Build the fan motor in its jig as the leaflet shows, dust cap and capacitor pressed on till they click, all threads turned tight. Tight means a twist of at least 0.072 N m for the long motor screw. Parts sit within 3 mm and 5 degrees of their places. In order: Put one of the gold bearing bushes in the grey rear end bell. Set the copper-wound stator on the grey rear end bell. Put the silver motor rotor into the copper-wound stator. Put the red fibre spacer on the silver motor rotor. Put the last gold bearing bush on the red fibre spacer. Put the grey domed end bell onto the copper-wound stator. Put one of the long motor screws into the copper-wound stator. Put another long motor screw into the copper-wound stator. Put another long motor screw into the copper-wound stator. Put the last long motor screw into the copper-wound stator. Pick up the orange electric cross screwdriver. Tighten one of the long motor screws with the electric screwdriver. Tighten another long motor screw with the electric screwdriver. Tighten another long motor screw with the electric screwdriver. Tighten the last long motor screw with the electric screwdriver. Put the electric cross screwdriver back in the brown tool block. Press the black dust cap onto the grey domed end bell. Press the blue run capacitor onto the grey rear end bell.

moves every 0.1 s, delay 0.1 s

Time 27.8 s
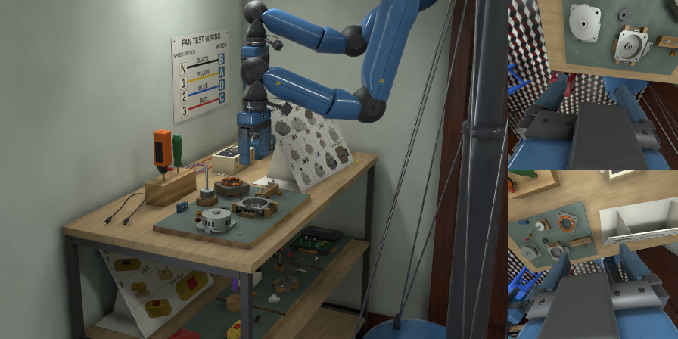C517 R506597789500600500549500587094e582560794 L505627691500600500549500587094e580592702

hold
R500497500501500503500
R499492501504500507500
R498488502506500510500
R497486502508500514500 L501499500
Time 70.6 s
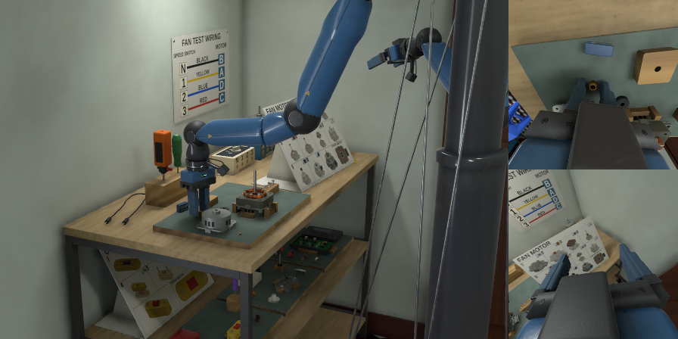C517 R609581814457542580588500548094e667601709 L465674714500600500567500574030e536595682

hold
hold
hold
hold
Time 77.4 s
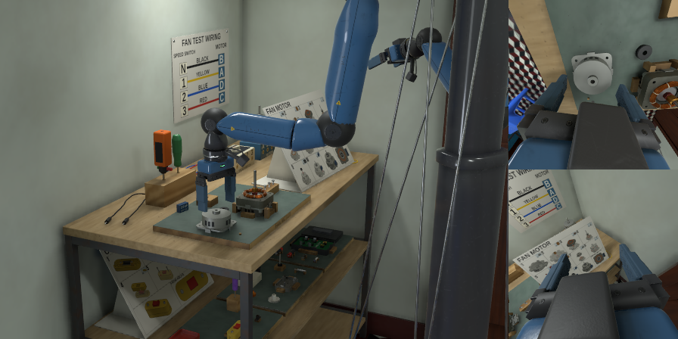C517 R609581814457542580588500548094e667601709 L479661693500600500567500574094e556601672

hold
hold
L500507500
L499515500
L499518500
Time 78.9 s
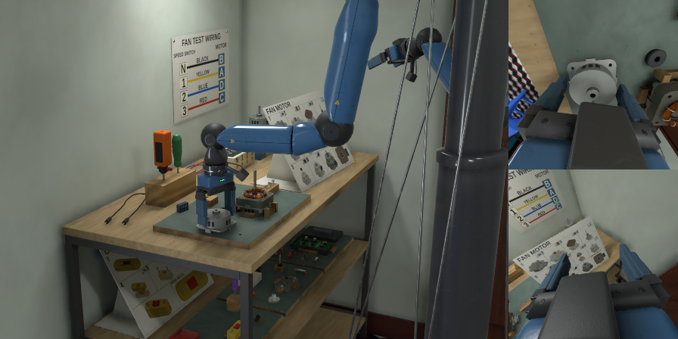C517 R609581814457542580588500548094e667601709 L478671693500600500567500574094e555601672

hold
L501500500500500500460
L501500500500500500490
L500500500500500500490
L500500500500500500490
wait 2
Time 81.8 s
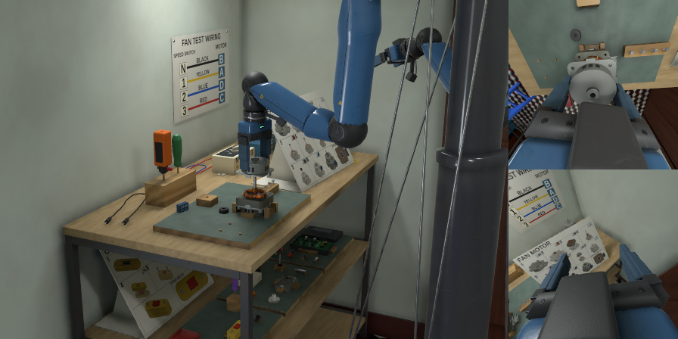C517 R609581814457542580588500548094e667601709 L505642722500600500565500576079e564602671

L500511500
L500511500
L501515500
L501519500
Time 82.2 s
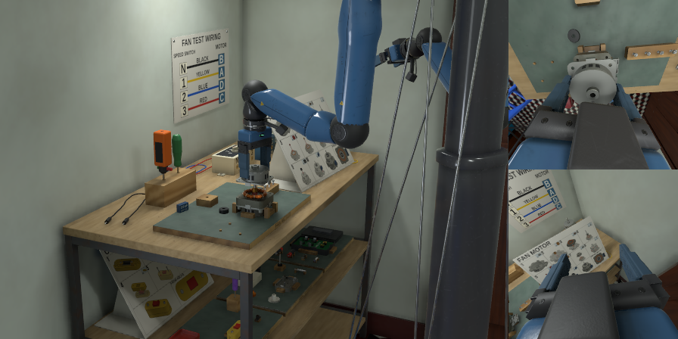C517 R609581814457542580588500548094e667601709 L505648722500600500565500576079e564602670

L500519500
L500516500
L500511499
L500508499
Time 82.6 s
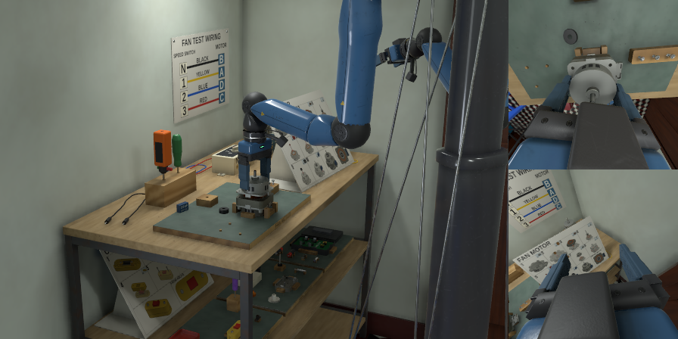C517 R609581814457542580588500548094e667601709 L505656722500600500565500576079e565602669

L500506500
L501505500
L501503500
hold
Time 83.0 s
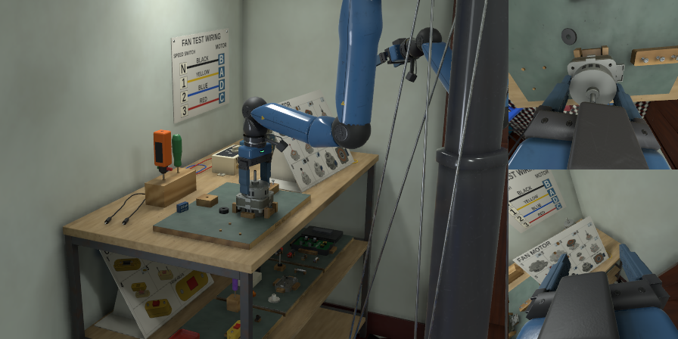C517 R609581814457542580588500548094e667601709 L505659722499600500565500576079e565602669

hold
L500500500500499500511
hold
L500500500500500500500
hold
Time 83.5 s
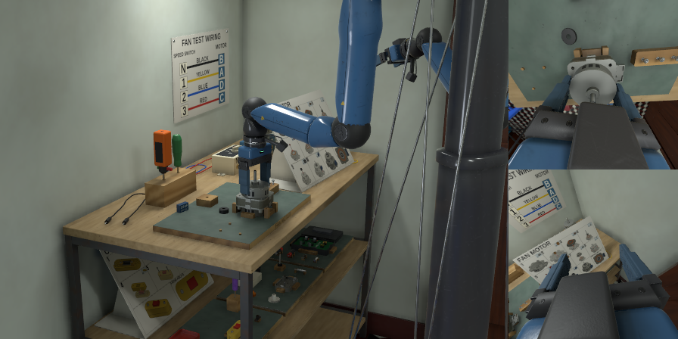C517 R609581814457542580588500548094e667601709 L505659722500600500565500576083e565602669

hold
hold
L500493500
L500481500
L500469500
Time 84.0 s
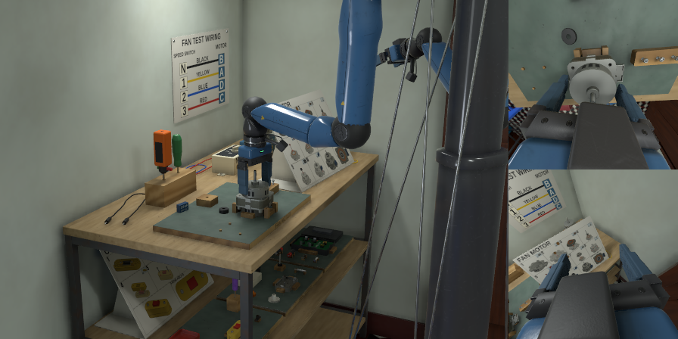C517 R609581814457542580588500548094e667601709 L505658722500600500565500576090e565602669

L500462500
L501468502500504500460
L501482506500511499460
L502492514500516499460
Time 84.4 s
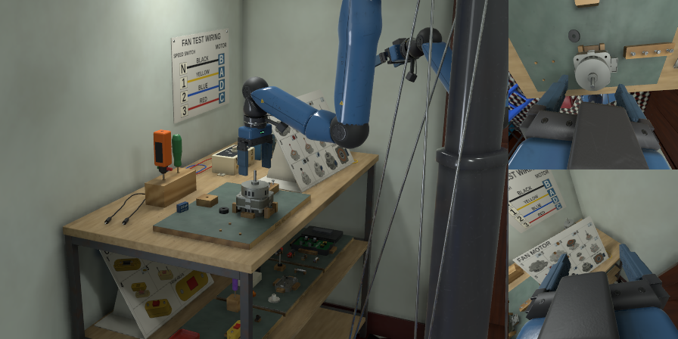C517 R609581814457542580588500548094e667601709 L505644723499600501567500574090e564602670

L504496523499518500500
L505499528500519500460
L505500529500518500460
L504503526500518500468
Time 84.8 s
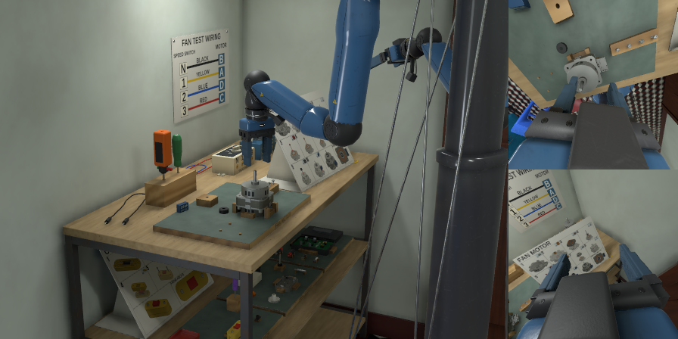C517 R609581814457542580588500548094e667601709 L507642732500600500584500554051e560601675

L503507521500518500500
L503510517501518500500
L503513514501518500500
L502517511500518500500
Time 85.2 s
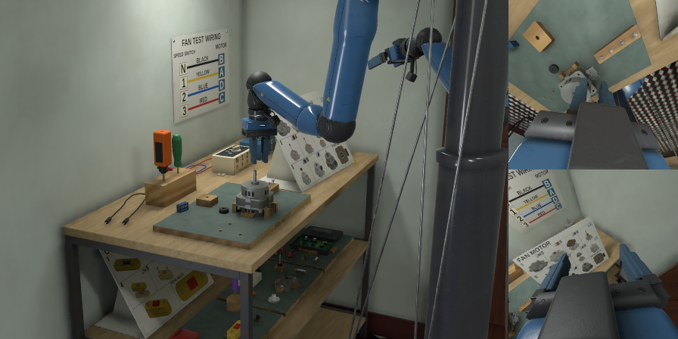C517 R609581814457542580588500548094e667601709 L508645742500600500596500528018e557600680

L501521508500518500500
L501523506501517500500
L501524504501517500500
L501522503500516500500
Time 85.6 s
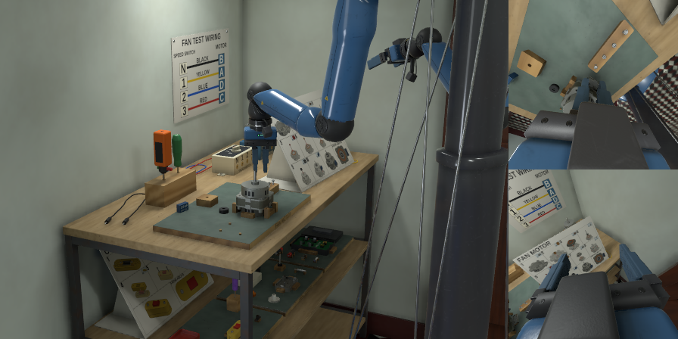C517 R609581814457542580588500548094e667601709 L509654746500600500600500501019e557600682

L501517502500512500500
L500510501500507500500
hold
hold
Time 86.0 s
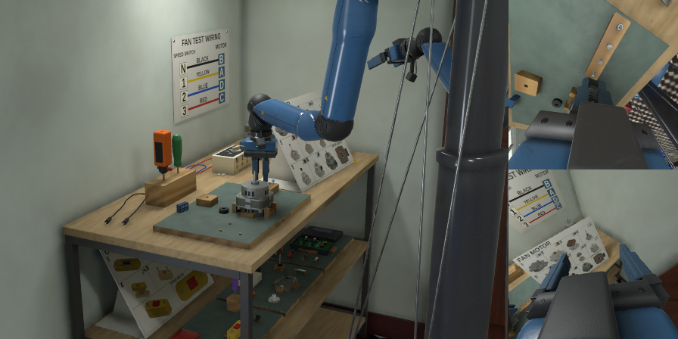C517 R609581814457542580588500548094e667601709 L509662747500600500598499482019e556600682

hold
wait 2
L500507501
L500514501
L500514501
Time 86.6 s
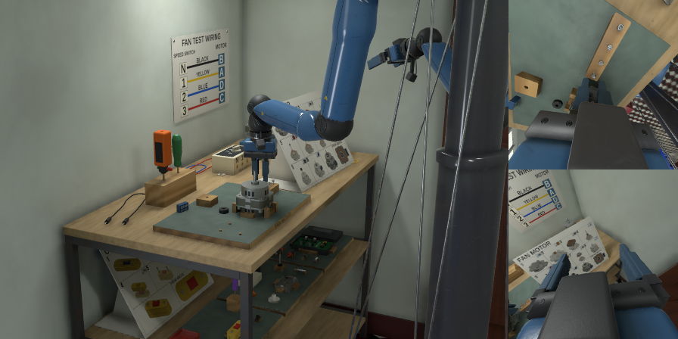C517 R609581814457542580588500548094e667601709 L509663747500600500598500482019e556600682

L500511500
L500506500
hold
hold
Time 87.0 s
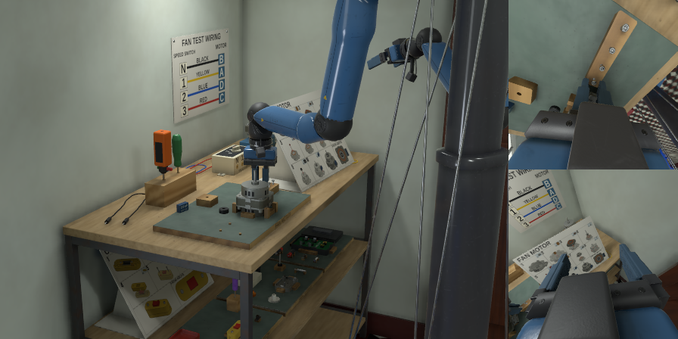C517 R609581814457542580588500548094e667601709 L509668747500600500598500482019e556600683

L500500500501500500482
hold
hold
L500499500
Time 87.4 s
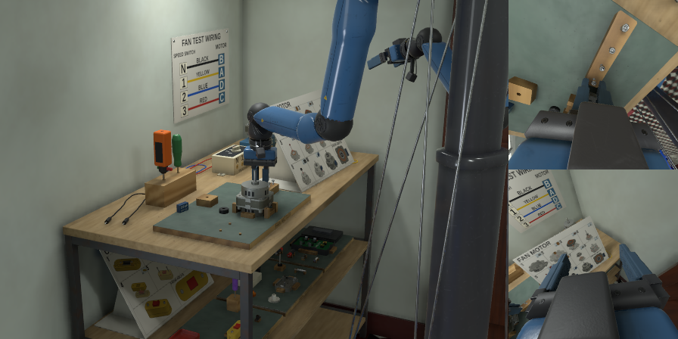C517 R609581814457542580588500548094e667601709 L509668747500600501598500482015e556600683

hold
hold
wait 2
L500493500
L500485500
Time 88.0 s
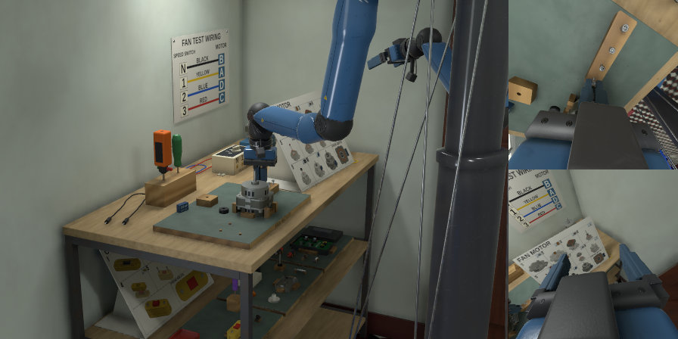C517 R609581814457542580588500548094e667601709 L509667747500600500598500482008e556600683

L500479500
L500476499499502500500
L499476498499508500500
L496478497500514500500
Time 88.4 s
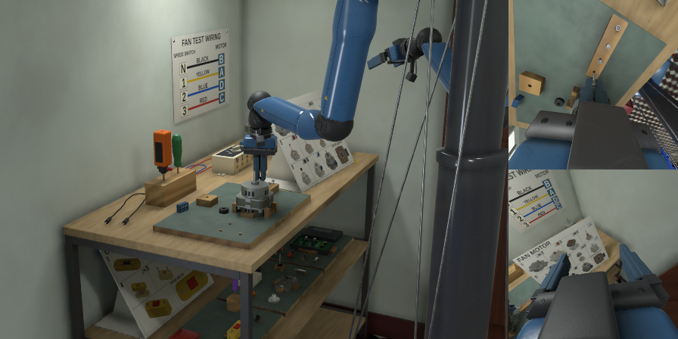C517 R609581814457542580588500548094e667601709 L509658747500600500598500479008e556600682

L491482493500517500500
L488487489500518500500
L483491486500518500500
L479495482500518500500
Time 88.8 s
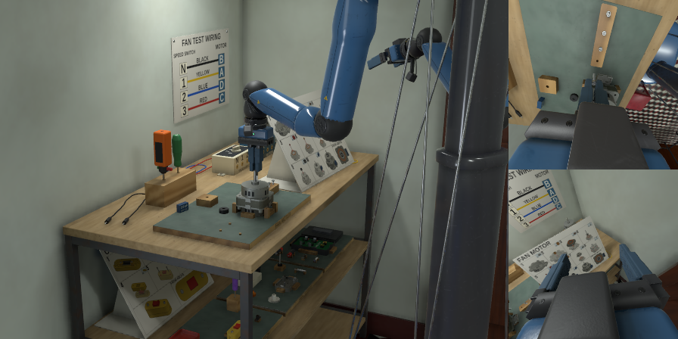C517 R609581814457542580588500548094e667601709 L505651743500600500589500454008e556600682

L477498481500518500500
L478499480500518501500
L480500479499518501500
L483501479499518501500
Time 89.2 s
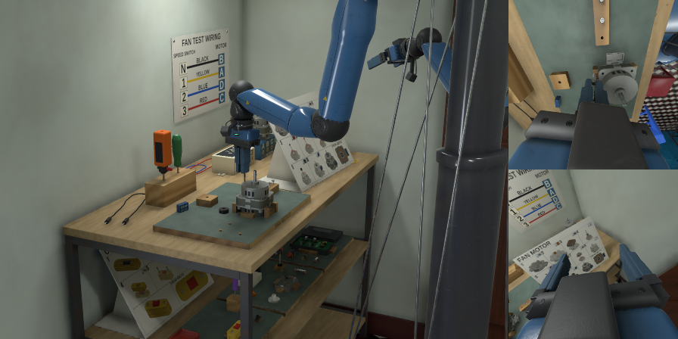C517 R609581814457542580588500548094e667601709 L495650734500600501573500431008e553600681

L488501479500518500500
L493501477500518500500
L498502476500518500500
L502503476500517500500
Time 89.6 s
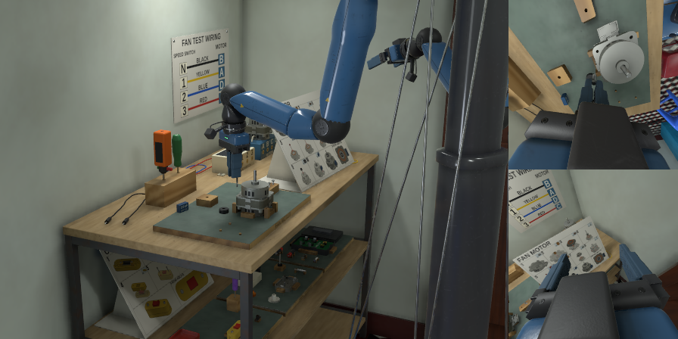C517 R609581814457542580588500548094e667601709 L490650725500600500551500414008e554600678

L505502481500514501500
L506502486500510501500
L503501493499505500500
hold
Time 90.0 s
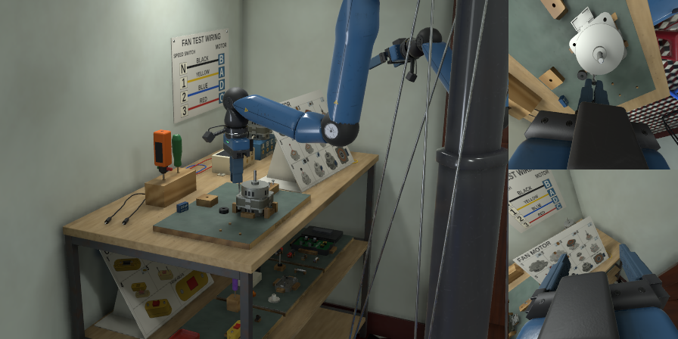C517 R609581814457542580588500548094e667601709 L492651717500600500534501406008e559601674

hold
L500500500
hold
hold
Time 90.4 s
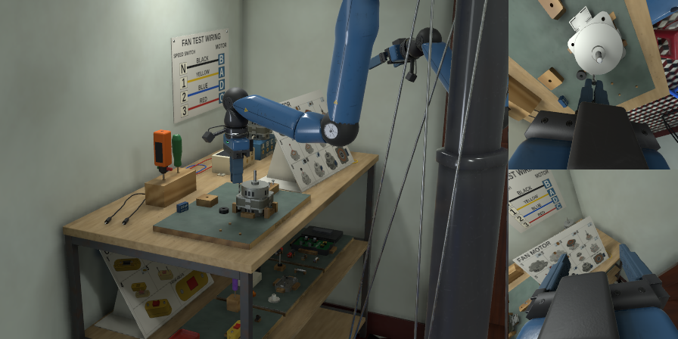C517 R609581814457542580588500548094e667601709 L492651717500600500533500406008e559601674

hold
hold
L500501500
L500504501501500500500
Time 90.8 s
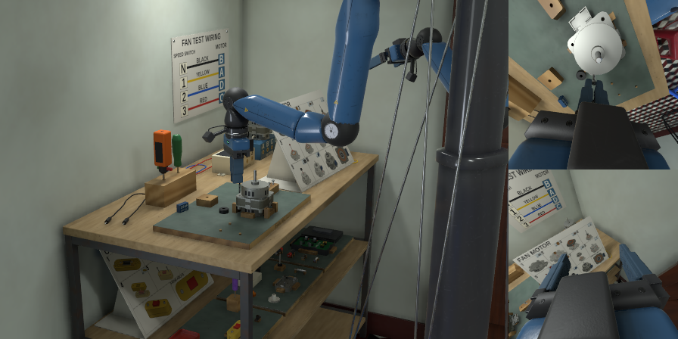C517 R609581814457542580588500548094e667601709 L492651717500600500533500406008e559601674

L500505501
L500505500501500500500
L500505500
L500506500
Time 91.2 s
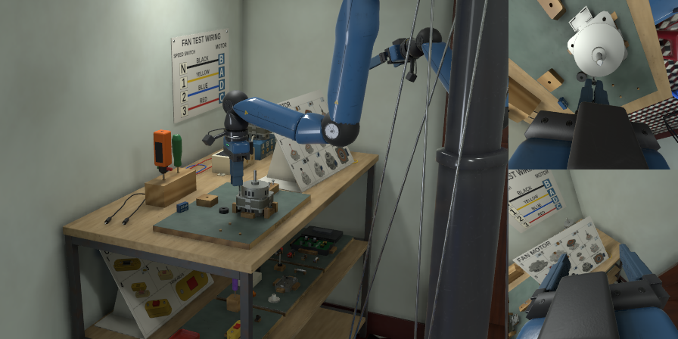C517 R609581814457542580588500548094e667601709 L492654717500600501533501406008e559601673

L500505500
L500505500
L500505500
L500505500
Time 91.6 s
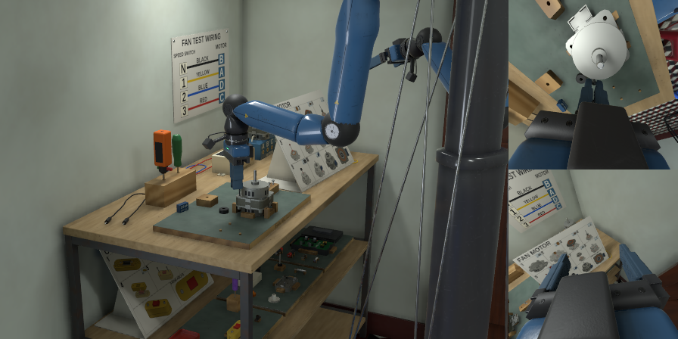C517 R609581814457542580588500548094e667601709 L492656717500600501533501406008e559601673

L500505500
L500506500
L500506500
L500505500
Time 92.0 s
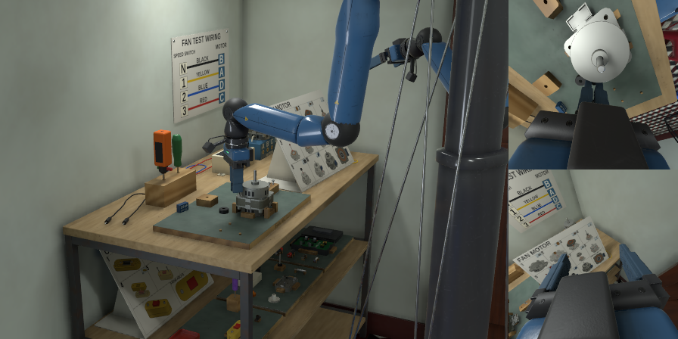C517 R609581814457542580588500548094e667601709 L492659717500600501533501406008e559601673

L500505500
L500505500
L500503500
L500501500
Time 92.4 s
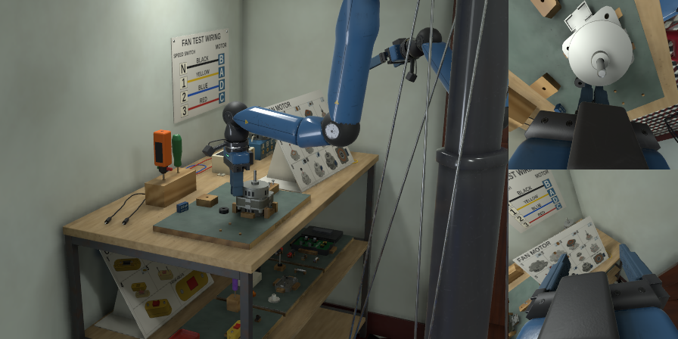C517 R609581814457542580588500548094e667601709 L492661717500600501533501406008e559601673

hold
hold
L500500500500500500510
L500500500500500500508
hold
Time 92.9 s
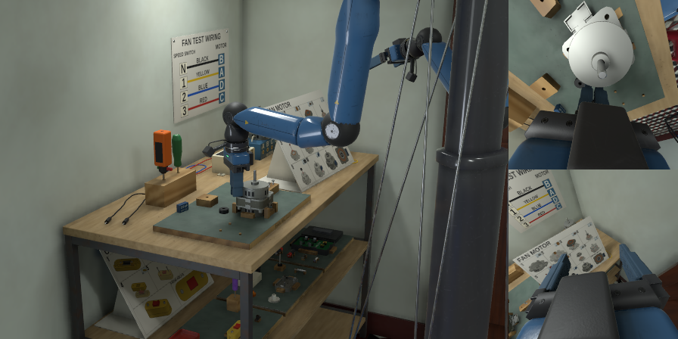C517 R609581814457542580588500548094e667601709 L492662717500600501533501406008e559601673

hold
hold
L500495500
L500489500
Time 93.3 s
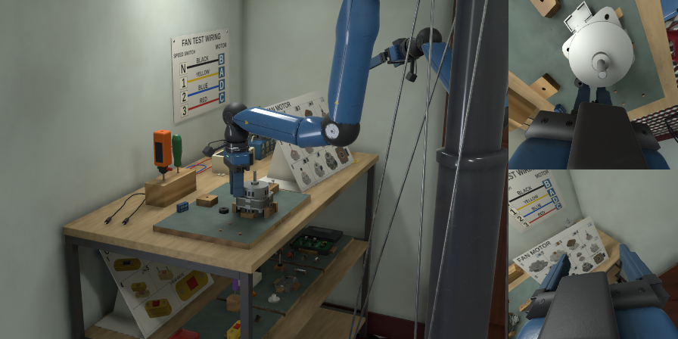C517 R609581814457542580588500548094e667601709 L492661717500600501533501406016e559601673

L500478502500496500500
L501466505500490500503
L502468513500486500500
L503479522500484499500
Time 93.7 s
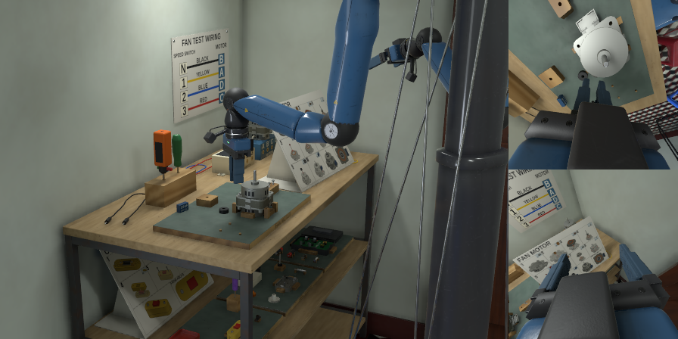C517 R609581814457542580588500548094e667601709 L492650719499600501543502410016e559601674

L508489531499483499500
L514496538499483499500
L520500540500485500500
L525500540500486500500
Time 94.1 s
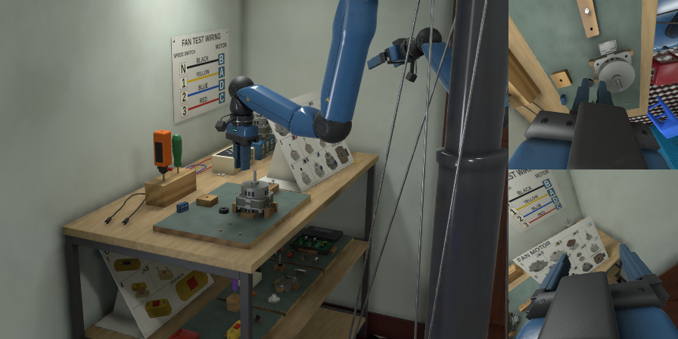C517 R609581814457542580588500548094e667601709 L497646734500600500564500424019e555600679

L527504536500485500500
L526509532501484500500
L522519526501484499500
L515529519500484499500
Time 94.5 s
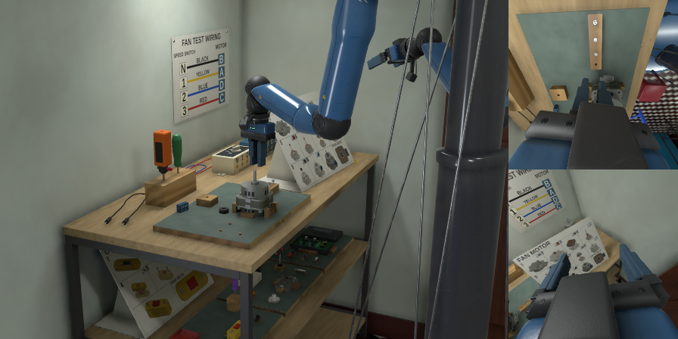C517 R609581814457542580588500548094e667601709 L508649749499600500580501441019e555600684

L509531511500486500500
L504525505501490500500
L502515502501495500500
hold
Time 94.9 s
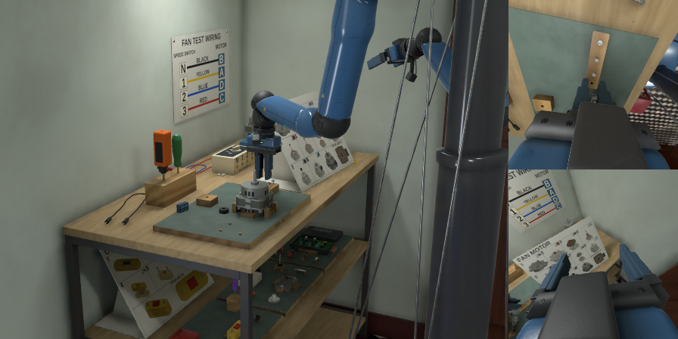C517 R609581814457542580588500548094e667601709 L512661754500600500590500456019e555599686

hold
hold
L500500500
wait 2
L500507500
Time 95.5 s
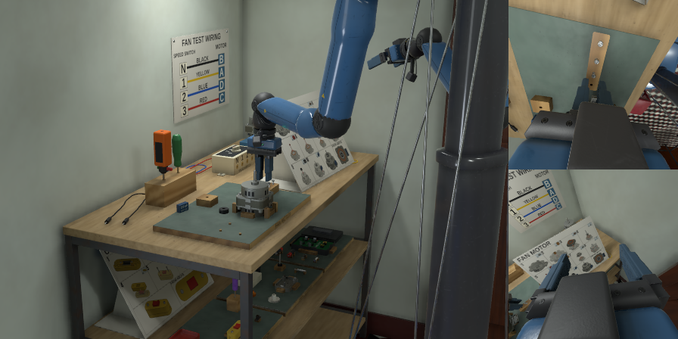C517 R609581814457542580588500548094e667601709 L512661754500600500590500457019e555599686

L500514500
L500514500
L500511500
L500506500
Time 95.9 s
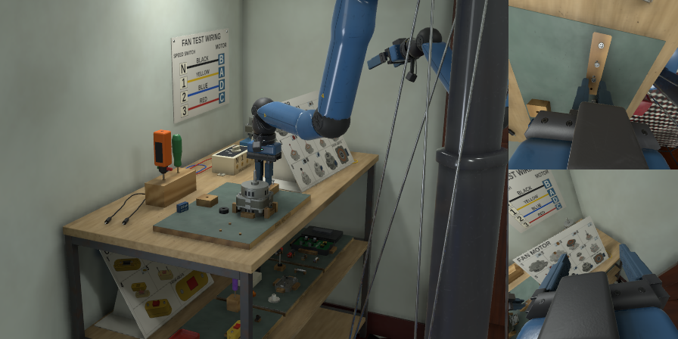C517 R609581814457542580588500548094e667601709 L512666754500600500590500457019e555599687

hold
hold
L500500499500500500481
hold
L500500500
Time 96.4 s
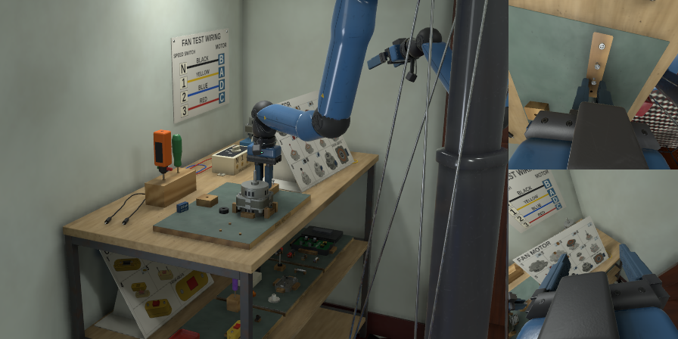C517 R609581814457542580588500548094e667601709 L512668754500600500590500457019e555599687

hold
hold
hold
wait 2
L500493500
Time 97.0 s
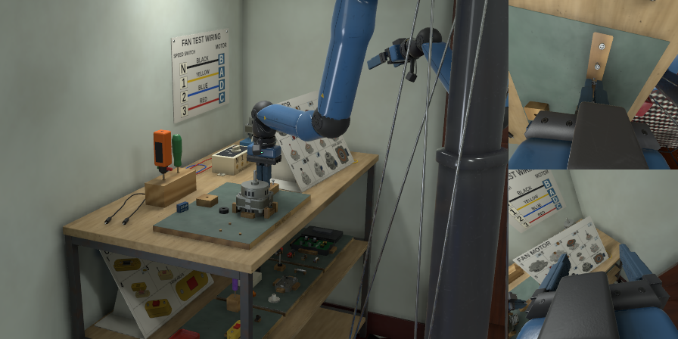C517 R609581814457542580588500548094e667601709 L512668754500600500590500457008e555599687

L500485500
L500479500
L501475498500498500500
L504471492500492500500
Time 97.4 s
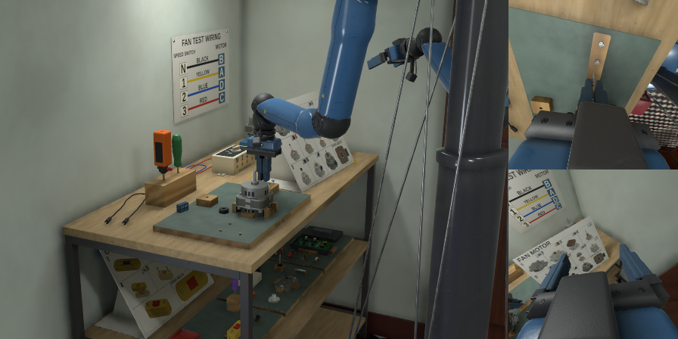C517 R609581814457542580588500548094e667601709 L512661754500600500590501457008e555599686

L507471484500485499500
L512479470499482499500
L518490458499482500500
L520497452500481500500
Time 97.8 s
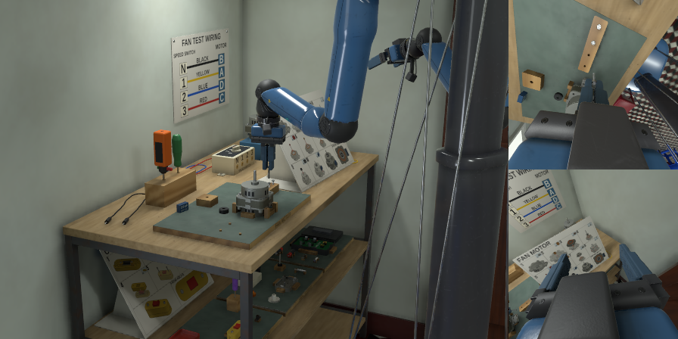C517 R609581814457542580588500548094e667601709 L516650744500600500598500478008e559601680

L519500449500481500500
L511501452499481500500
L501502457499481499500
L487503462500482499500
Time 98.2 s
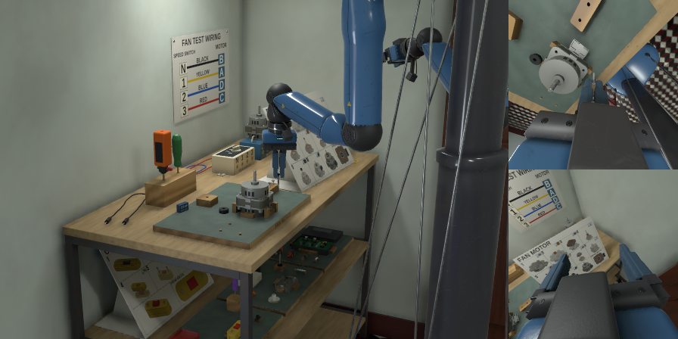C517 R609581814457542580588500548094e667601709 L522650722500600500600500507008e571601662

L476504468499483500500
L474504477499485501500
L477503485499489501500
L486501493
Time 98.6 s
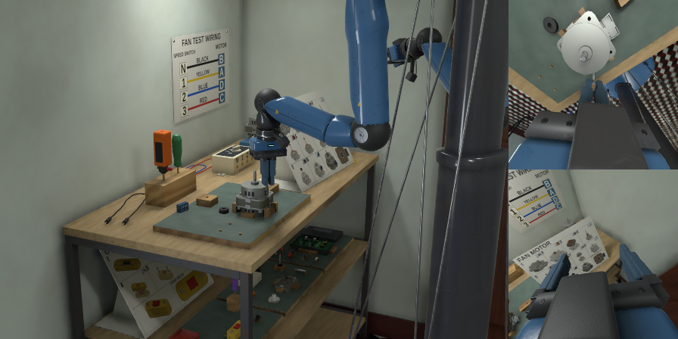C517 R609581814457542580588500548094e667601709 L513651710500600500595500531008e576601661

L495500498500499500500
hold
hold
hold
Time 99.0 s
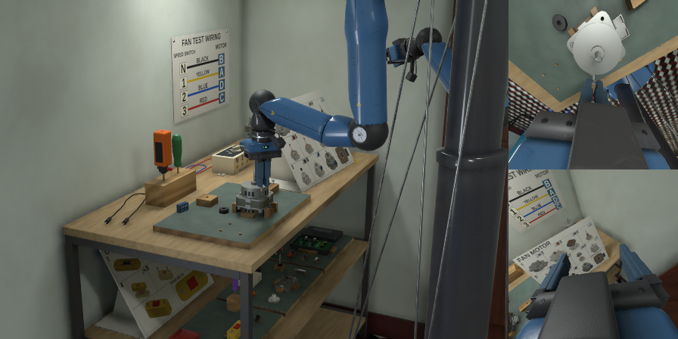C517 R609581814457542580588500548094e667601709 L511652709500600500594500534008e575601662

hold
L499501500
L499503500499500500500
L499505499
L499505499499500499500
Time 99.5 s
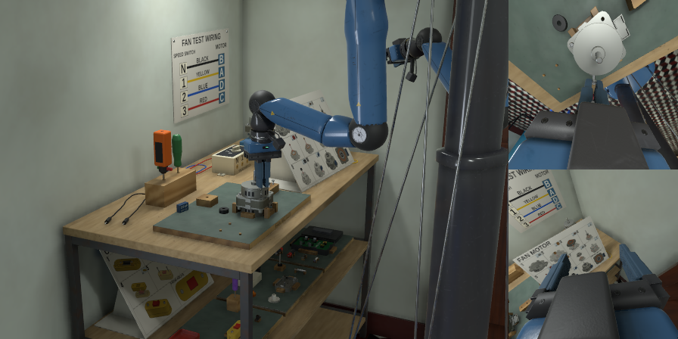C517 R609581814457542580588500548094e667601709 L510652709500600500594500534008e575601662

L499505499499500499500
L500505500
L500505500
L500505500
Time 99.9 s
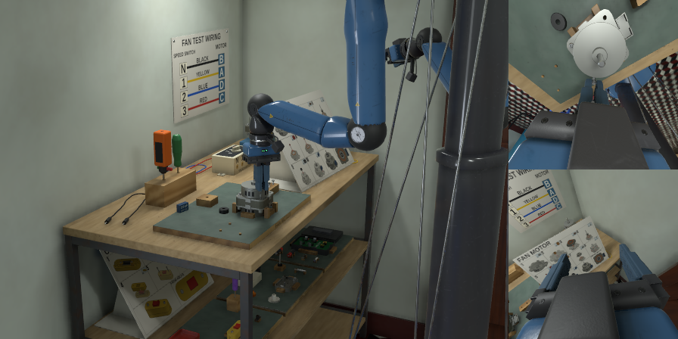C517 R609581814457542580588500548094e667601709 L510655709501600498594499533008e574601663

L500505500
L500505500
L501506500
L501506500
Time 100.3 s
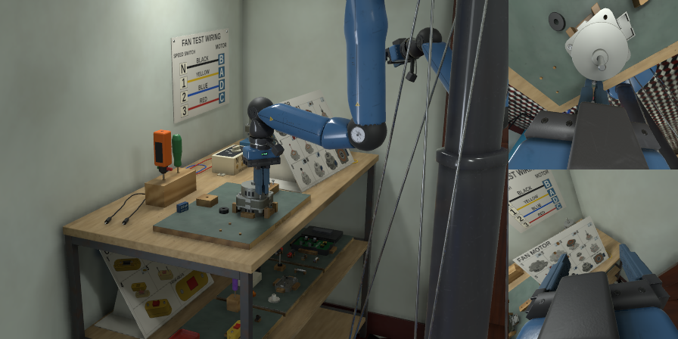C517 R609581814457542580588500548094e667601709 L510657709501600498594499533008e574601663

L500505500
L500505499
L500505499
L500505500
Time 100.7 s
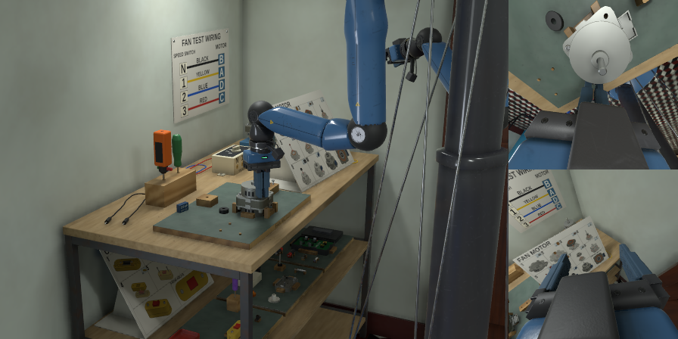C517 R609581814457542580588500548094e667601709 L510660709501600498594499533008e574601663

L500504500
L500502500
hold
hold
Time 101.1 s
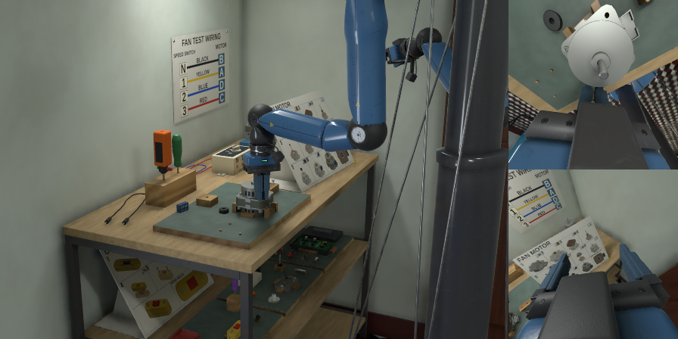C517 R609581814457542580588500548094e667601709 L510662709501600499594499533008e574601663

L500499500500500500510
L500499500500500500508
hold
hold
hold
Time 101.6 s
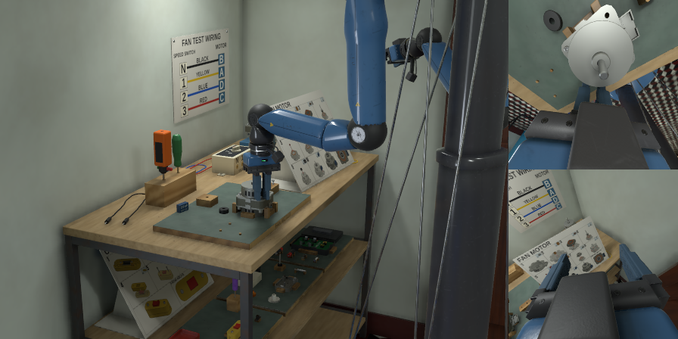C517 R609581814457542580588500548094e667601709 L510661709501600499594500533016e574601663

hold
L500497500
L500491500
L501479501500497500500
L502463504500491500500
